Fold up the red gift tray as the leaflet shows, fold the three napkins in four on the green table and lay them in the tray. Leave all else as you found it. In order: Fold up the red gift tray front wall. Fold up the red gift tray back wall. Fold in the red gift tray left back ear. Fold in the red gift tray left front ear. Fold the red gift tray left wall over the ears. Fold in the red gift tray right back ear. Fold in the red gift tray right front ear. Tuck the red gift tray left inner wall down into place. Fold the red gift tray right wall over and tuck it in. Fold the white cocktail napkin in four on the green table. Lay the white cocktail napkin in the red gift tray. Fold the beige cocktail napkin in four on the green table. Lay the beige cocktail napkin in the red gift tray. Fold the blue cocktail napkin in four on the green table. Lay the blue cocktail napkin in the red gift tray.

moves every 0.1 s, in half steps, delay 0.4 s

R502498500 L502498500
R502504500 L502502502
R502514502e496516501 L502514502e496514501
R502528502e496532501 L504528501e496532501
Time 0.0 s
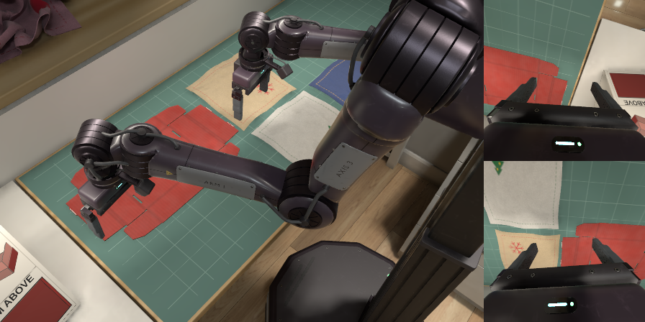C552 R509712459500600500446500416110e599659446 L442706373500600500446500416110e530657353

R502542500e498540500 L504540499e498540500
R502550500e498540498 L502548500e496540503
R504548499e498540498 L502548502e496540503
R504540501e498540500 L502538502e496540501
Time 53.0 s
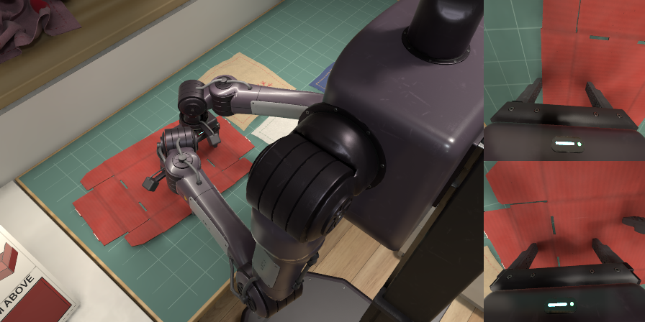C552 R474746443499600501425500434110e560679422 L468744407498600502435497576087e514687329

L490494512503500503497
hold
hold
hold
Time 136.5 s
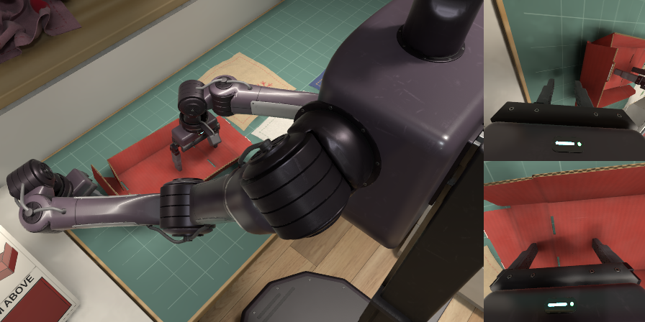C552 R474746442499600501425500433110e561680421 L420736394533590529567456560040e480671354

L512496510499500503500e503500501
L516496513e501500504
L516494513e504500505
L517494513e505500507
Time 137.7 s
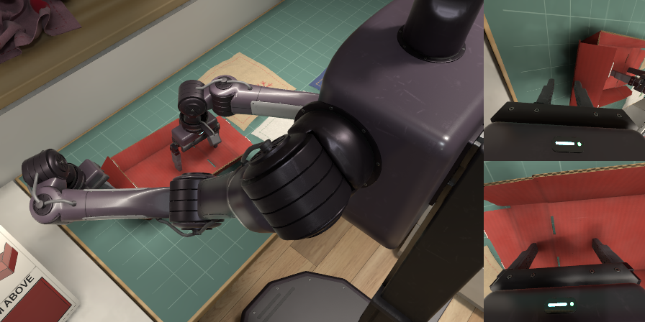C552 R474746442499600501425500433110e561679422 L425734400532591528568458560040e484671359

L518498515
L518498515
L518500515
L518500515
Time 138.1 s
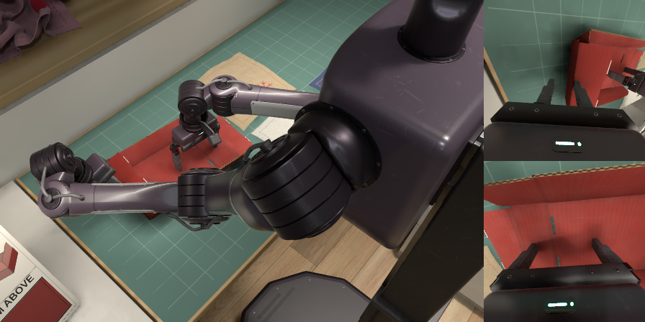C552 R474746442499600501425500433110e561679422 L429732403532591528568458560040e488671362

L516500513
L512500510
hold
hold
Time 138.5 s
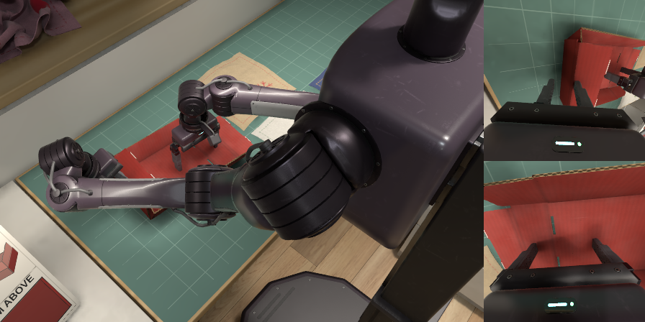C552 R474746442499600501425500433110e561679421 L433732406532591528568458560040e490671364

hold
L506500504
L508500505
L514500510498500501500
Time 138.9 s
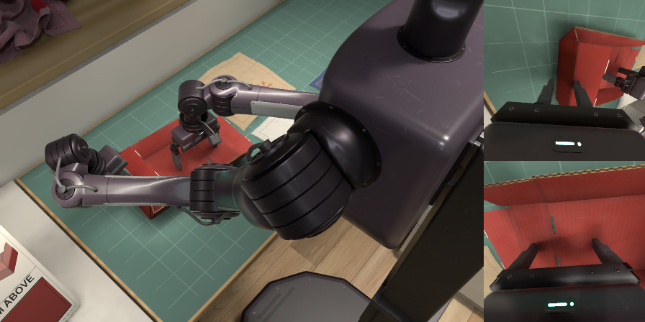C552 R474746442499600501425500433110e561680421 L434732407532591528568458560039e491672364

L517502513
L519504512499500503500
L517506513499500503500
L517508513497500503500
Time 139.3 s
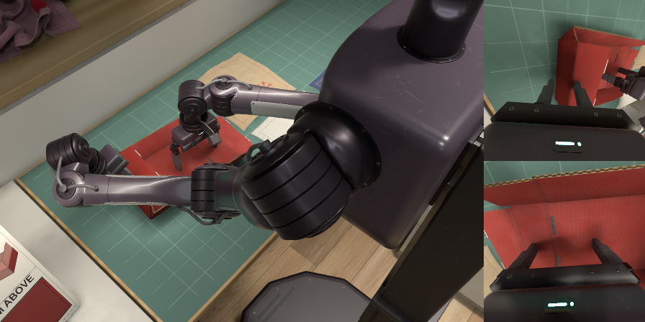C552 R474746442499600501425500433110e561680421 L435732408531591528568458560039e492672364

L518512515495500504500
L517514513494500507500
L517518513494500507500
L514520510492500507500
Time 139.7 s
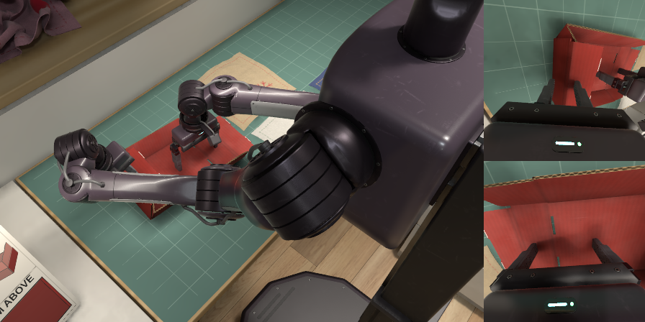C552 R474746442499600501425500433110e561679422 L437732410529592527569461561039e494672364

L514524508490500508500
R511528490 L514528508490500508500
L514532508490500508500
L514538508491500510497
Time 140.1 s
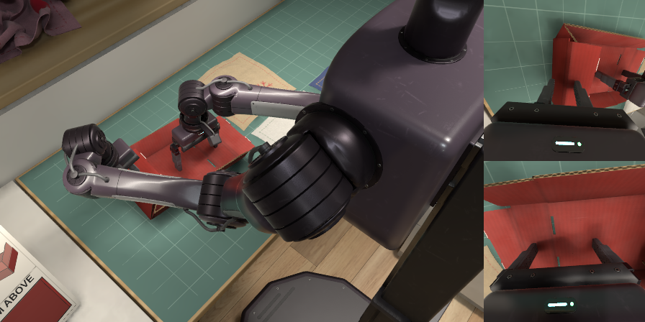C552 R474746442499600501425500433110e561679422 L438732411523595522571468563039e495675361

R511530490 L514542508491500510500
L514546508492500507500
L513548506491500505500
R497504503500500500500 L496504506500500500500
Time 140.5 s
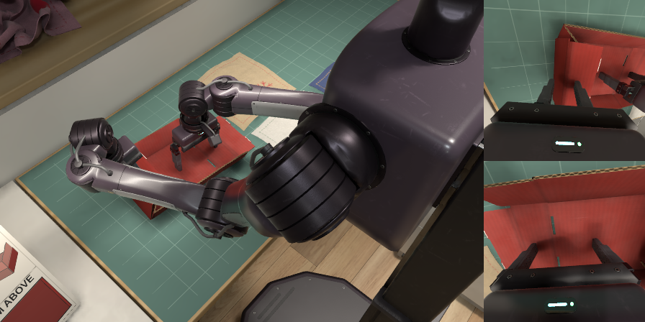C552 R474746442498600502425500433110e561679422 L438732411517597516573477565040e495676358

L496504506
L495506504498500505503
L502506495
hold
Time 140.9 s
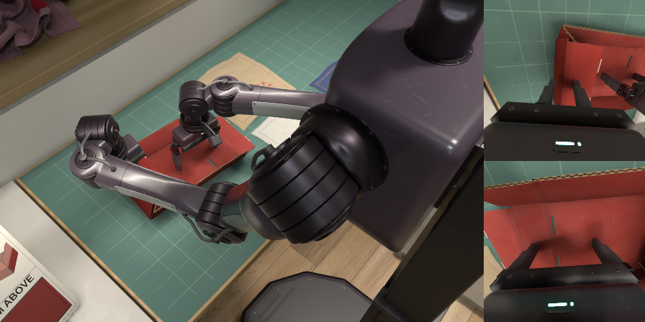C552 R474746442498600502426500433110e561679422 L438732411517597515573477565036e496676359

hold
hold
hold
R504504499 L502508495
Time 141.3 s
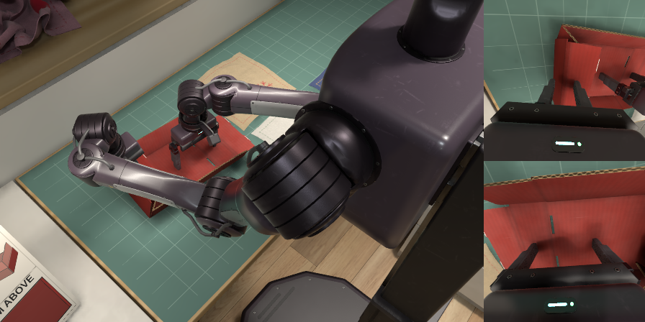C552 R473746443498600502426500433109e561680422 L438732412516598515573479565039e496676359

L504512494
L504514494498500501497
L504516494
L505518492
hold
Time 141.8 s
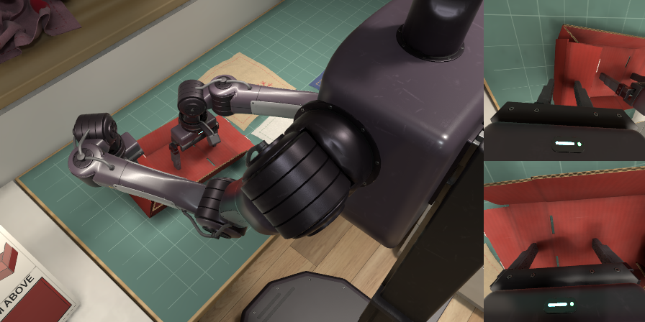C552 R473746443498600502426500433109e561679422 L437732412515598515573479565039e496676358

L505516490496500501500
L506516487
hold
hold
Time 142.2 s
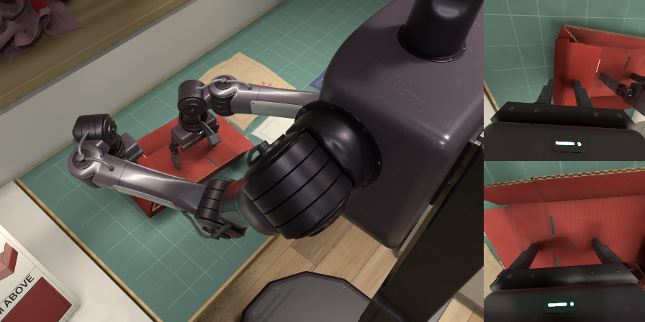C552 R473746443498600502426500433110e561679422 L438732413515598516573478565038e496676358

hold
L506518487
hold
hold
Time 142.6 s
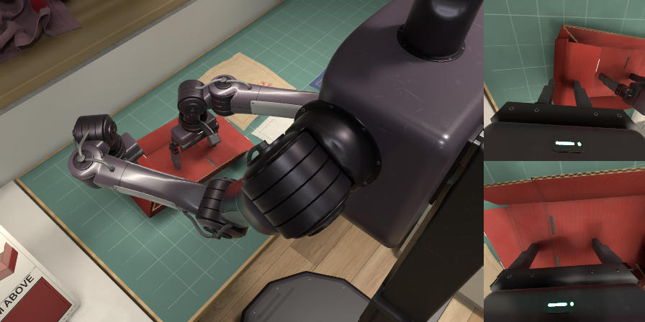C552 R473746443498600502426500433110e561679422 L438732412515597516573478565038e496677358

R504496500497500499496
R507486502497496497490
R506474504497492497500
R507470506497490499485
R507472508499486498500 L506516487
R507476508500482500495
R506478511500478500500
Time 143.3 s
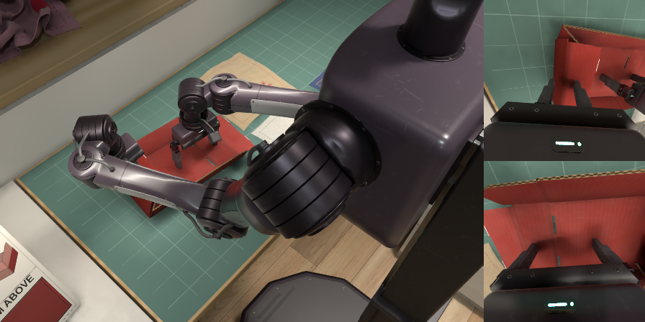C552 R474745443499600501427500432110e561679422 L438732413515597516573478565038e496677358

R508480510500474500496
R506480511500470500500e487490511
R507482512500468500497e481488513
R505482513500468500500e483490511
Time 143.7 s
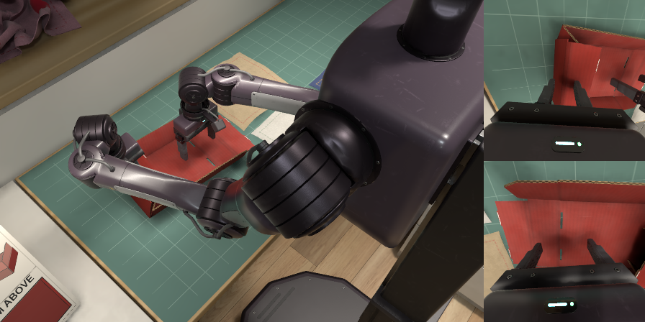C552 R475738445500600500436500423090e561680421 L438732413515597516573478565038e496677358

R507486512499466498500
R507488512500466500500
R505488513500466500497 L506518487
R505490513500466500500
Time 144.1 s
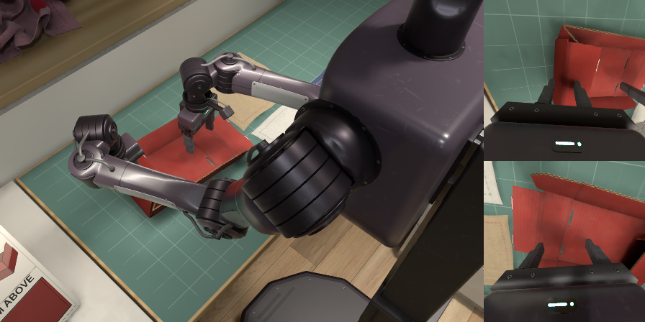C552 R477734448500600500453500412083e560679422 L438732412515597516573478565038e496676358

R505494513500468500500
R504498516502468499500
R502498518502468499500
R501498519500468500500
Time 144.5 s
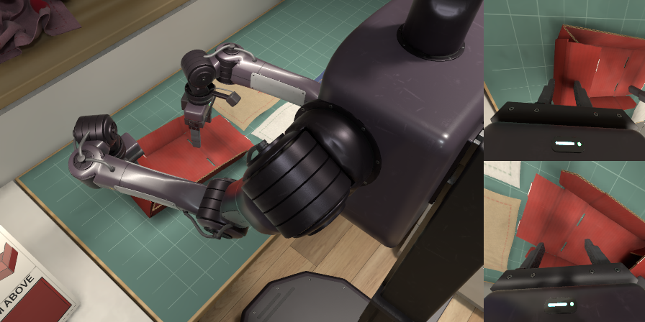C552 R478732451500600500478500403080e558678423 L438732412515597516573478565038e496677358

R501498521500466500500e485482529
R500498523500464500500 L506516487
R498498524500466500500
R498498522500466500500
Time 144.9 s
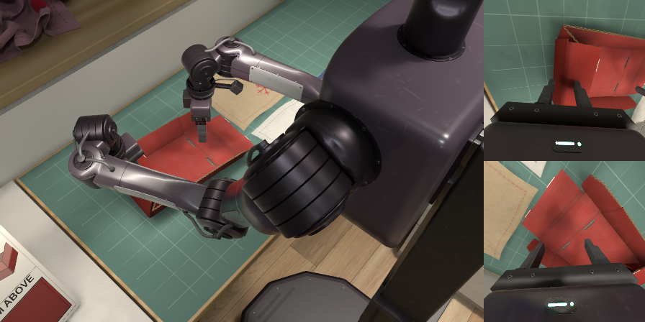C552 R478731455500600500503500400080e556676425 L438732412515597516573478565038e496677358

R498496522500466500500
R498498522500470500500
R498498518500474500500
R499498513500476500500
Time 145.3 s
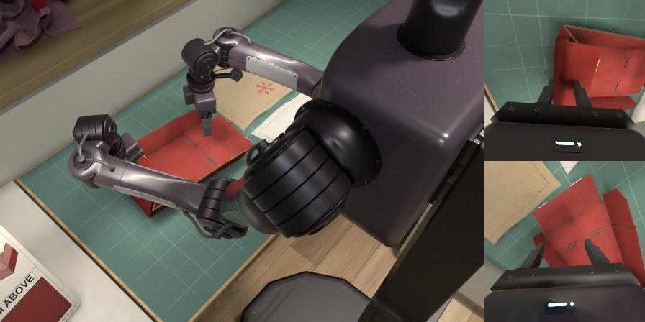C552 R478731460500600500530500404080e554673431 L438732412515597516573478565038e496676358

R498498511500480500500
R498504507500486500500
R500512504500488500500
R501526502500490500500
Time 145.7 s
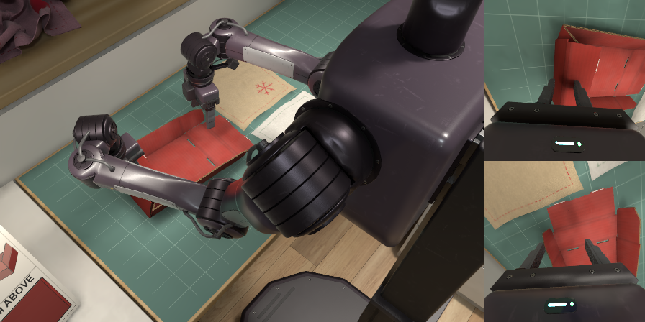C552 R477731466500600500553500415080e552669438 L438732412515598516573478565038e496676358

R501536502500492500500
R502534499
R502524499501498502500
R501512497
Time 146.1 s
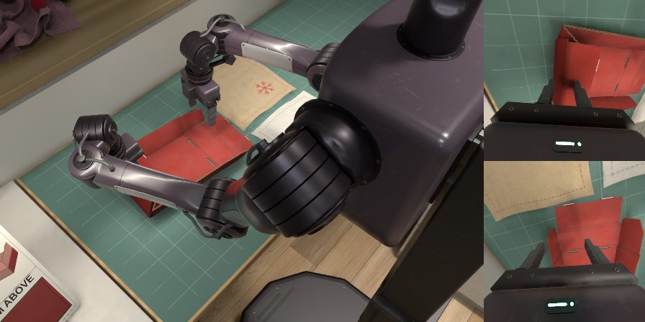C552 R477733468501600500563499422080e552667442 L438732412515597516573478565038e496676358

hold
hold
hold
hold
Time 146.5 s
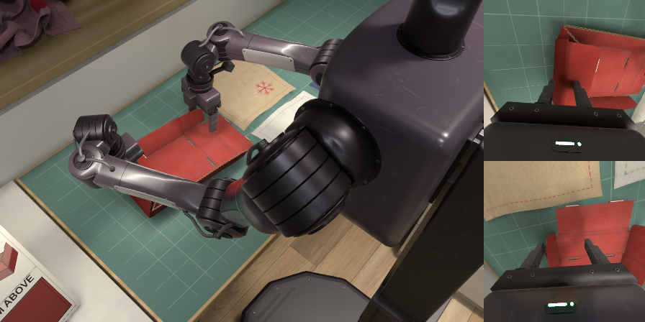C552 R477740468500600500565500424080e553667443 L438732412515598516573478565038e496676358

R499498498
R499498496
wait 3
R506496493
R512494487
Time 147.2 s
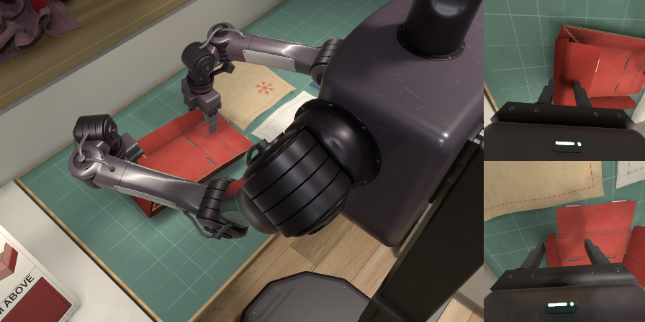C552 R477740468500600500565500424080e553667443 L438732412515598516573478565038e496676358

R518494480
R523498475
R521500469
R518500468
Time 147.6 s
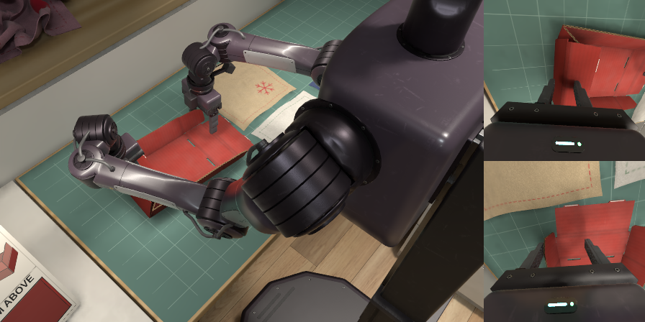C552 R478739467500600500565500424080e554668442 L438732412515598516573478565038e496676358

R515500465
R510500464e507518468
R503498463e504516464
R501498461e501510474
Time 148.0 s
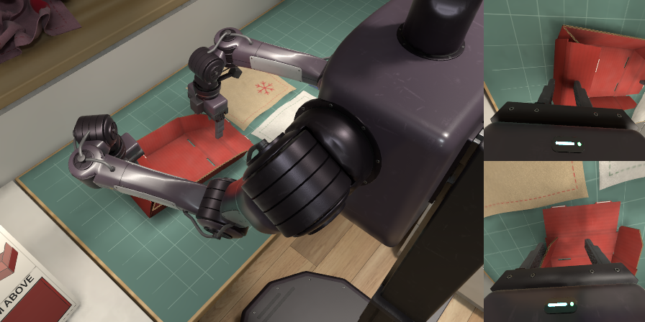C552 R482739461500600500565500424080e558673438 L438732412515598516573478565038e496676358

R493498464e496504484
R488500468
R485500469
R483498470
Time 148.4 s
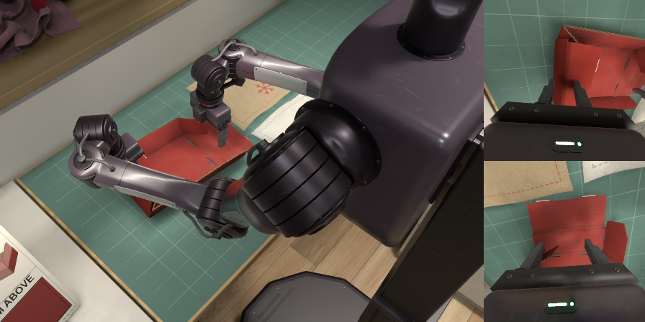C552 R483739454500600500565500424080e560676432 L438732412515598516573478565038e496677358

R479498472
R478498474
R473498480
R469498484
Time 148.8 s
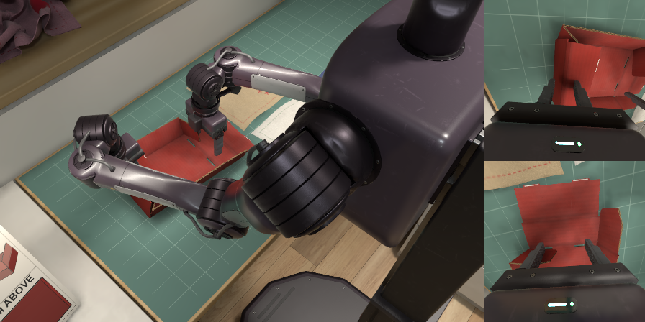C552 R480739448500600500565500424080e559677429 L438732412515598516573478565038e496677358

R468498488
R468498493
R473498497
R481498501
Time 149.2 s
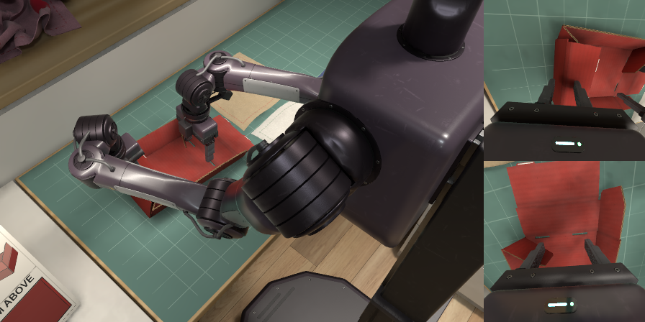C552 R475739443500600500565500424080e556675428 L438732412515598516573478565038e496677358

R492498501
hold
hold
hold
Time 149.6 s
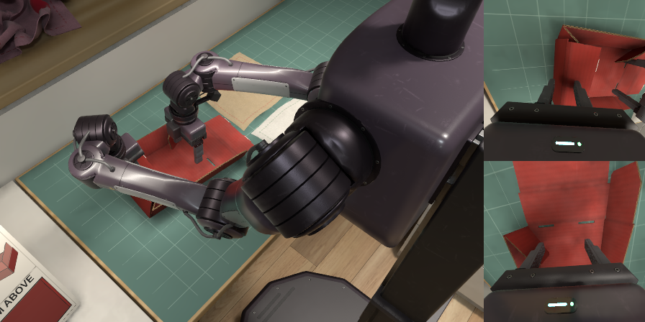C552 R468739442500600500565500424080e550671430 L438732412515597516573478565038e496677358

R512500498
R525500497
R537500501
R541498508
R540500517
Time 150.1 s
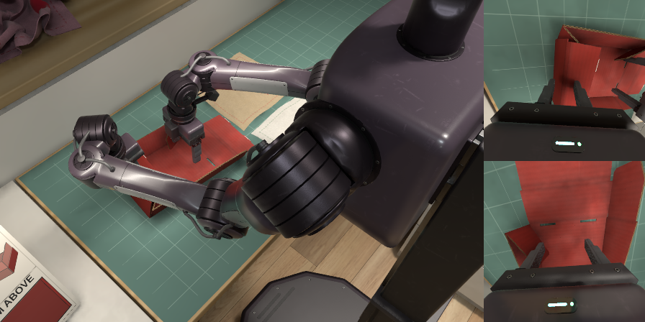C552 R468739442500600500565500424080e550671431 L438732412515597516573478565038e496677358

R537500525
R534500530 L507518489
R533498533
R531498531
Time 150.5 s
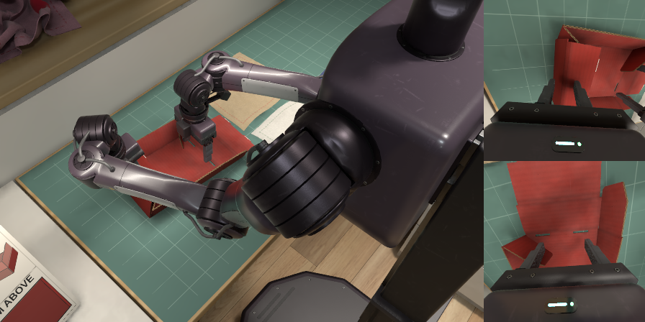C552 R475739443500600500565500424080e555675429 L438732412515597516573478565038e496677358

R529500528502500499484
R526500518
R525500510500500500465e515508488
R525498506e515510482 L506516487
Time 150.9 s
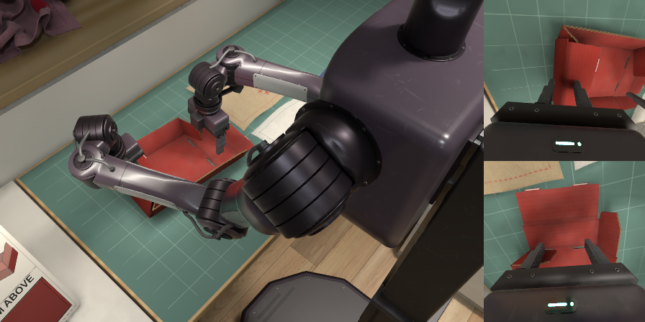C552 R484739451500600500565500424080e561678429 L438732412515598516573478565038e496677358

R527498503499500498460e514510480
R528498500500500500471e518510479
R531500497e521512477
R536500493e523512475
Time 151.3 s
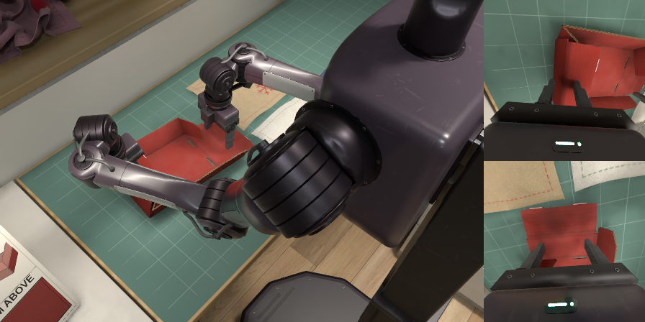C552 R490739454500600500565500424065e565680426 L438732412515597516573478565038e496677358

R541500489e525512470
R544498486e531512463
R547498483e532510460
R545500477e531508463
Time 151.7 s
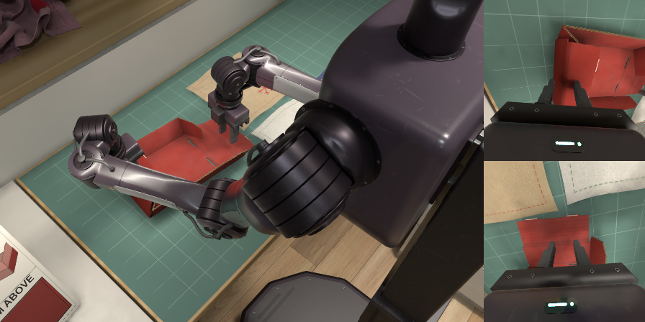C552 R497739454500600500565500424036e570683420 L438732412515598516573478565037e496677358

R536500472e533506467 L507518489
R523500464e526504473
R506500459e517502483
R490500461e509502495
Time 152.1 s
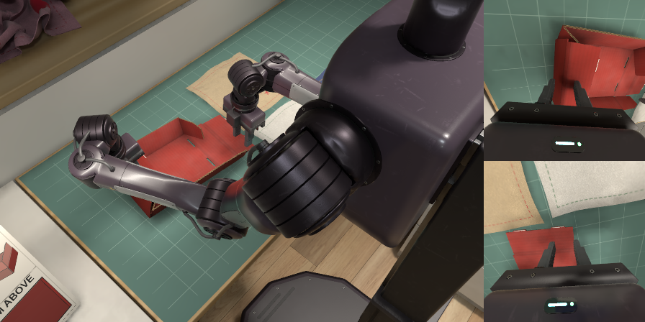C552 R506739451500600500565500424036e575685413 L438732412515598516573478565038e496677358

R479500467e502500506
R473498474e493500511
R476498481e489500510
R488500490e492500507
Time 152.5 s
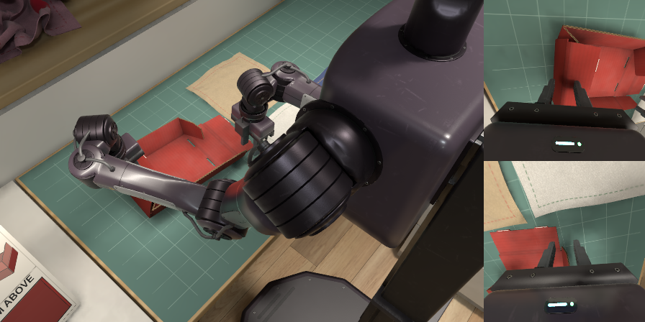C552 R509739443500600500565500424036e582686406 L438732412515598516573478565038e496677358

Re495500504
hold
L506516487
hold
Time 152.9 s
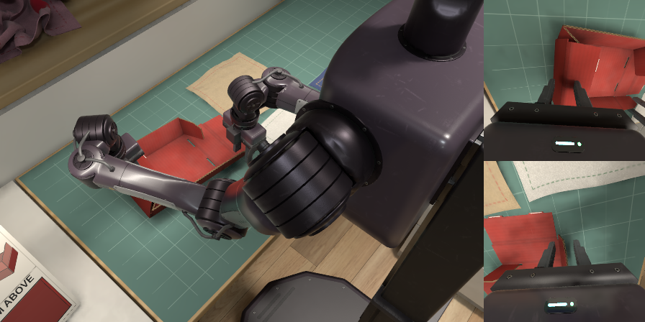C552 R504739438500600500565500424036e582686407 L438732412515597516573478565038e496676358

hold
R492500503499498498500
R484500510
R480498514
R476498517 L507518489
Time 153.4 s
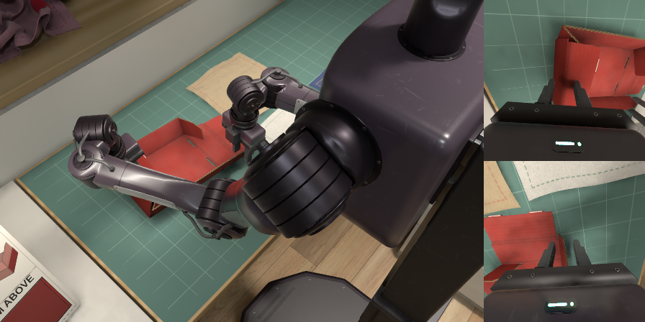C552 R504739438500600500565500424036e581686407 L438732412515597516573478565038e496676358

R473500519499500503500
R471500519
R473500519497500503500
R472500517496500506500
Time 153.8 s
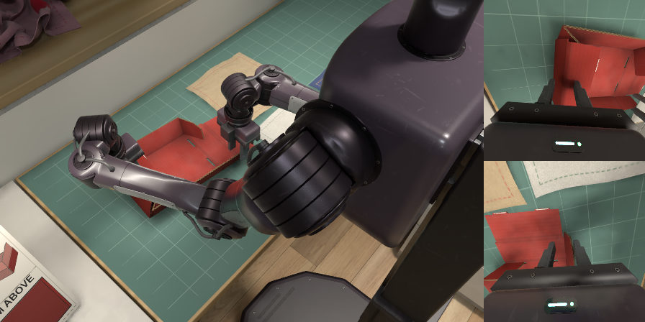C552 R500739442501600500566499425036e577685411 L438732412515598516573478565038e496676358

R467498510496500506500
R465498504496500506500
R465500498496500506500 L506516487
R466500493496500506500
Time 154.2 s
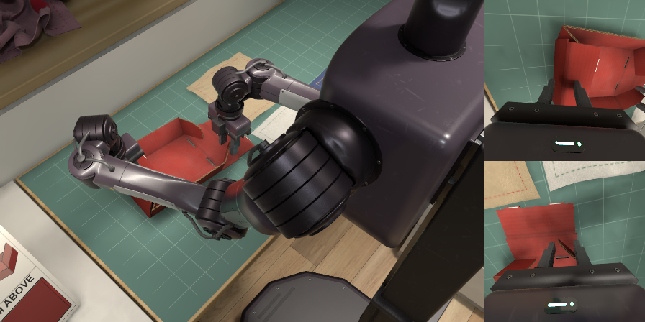C552 R493739446498600497566499425036e572684415 L438732412515597516573478565038e496676358

R466498489496500506500
R466498483496502508500
R470498477496502508500
R476498475496500506500
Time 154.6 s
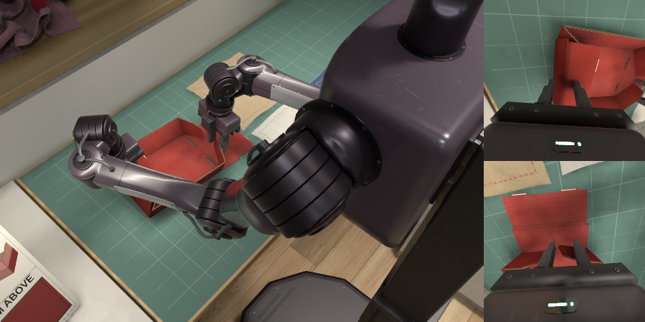C552 R487740446494600494566499425036e568683418 L438732412515597516573478565038e496676358

R479498472495500504500
R481498471497500503500e489496506
R486498467498500505500e491496510
R490500467497500503500e494496507
